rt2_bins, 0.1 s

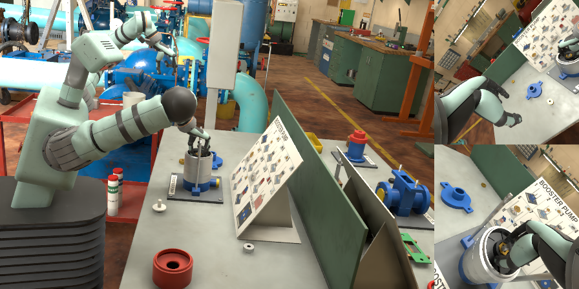R 523 -16 134, 0 5 -100, 100 0 0, 18, tips 12 20 105, 12 63 105, 6 38 53. L 449 272 356, 0 0 -100, -98 18 0, 25, tips 13 -13 105, 13 -65 106, 5 -36 63. Base. Camera 150 -1307 690, 30 89 -36, 95 -28 10

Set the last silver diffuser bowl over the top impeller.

0 128 128 128 128 128 128 184 128 127 128 128 129 128 128 128 128 128 128 128 128 128 128 176 128 128 128 128 128 128 128 128 128 128 128 128
